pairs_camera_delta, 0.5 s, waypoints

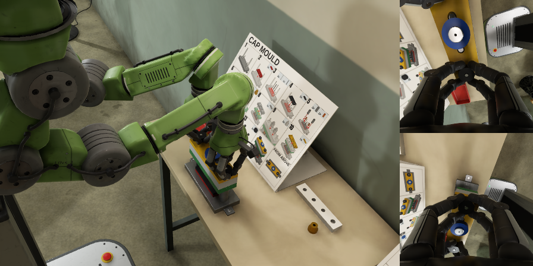R 67 93 1043, -2 73 68, -74 45 -50, 5, tips 19 -10 145, 18 11 145, -18 10 145, -18 -10 145. L 4 7 1134, -2 73 69, -98 13 -17, 3, tips 19 9 144, 18 -10 145, -18 -9 144, -18 10 145. Base. Camera 920, 2 -73 -68

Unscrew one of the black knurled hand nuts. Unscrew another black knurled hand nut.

R: position x=+0 y=+0 z=+0 rotation rx=-0.3 ry=+11.9 rz=+11.3 grip=+8 thumb thumb_x=+0 thumb_y=-5 thumb_z=+0 index index_x=+0 index_y=+5 index_z=+0 middle middle_x=+0 middle_y=+5 middle_z=+0 ring ring_x=+0 ring_y=-5 ring_z=+0 | L: position x=-1 y=-1 z=-1 rotation rx=-0.3 ry=+11.9 rz=+11.1 grip=+24 thumb thumb_x=+0 thumb_y=+12 thumb_z=+3 index index_x=+0 index_y=-11 index_z=+2 middle middle_x=+0 middle_y=-12 middle_z=+2 ring ring_x=+0 ring_y=+11 ring_z=+2 | base forward=+0 left=+0 turn_left=+0.0
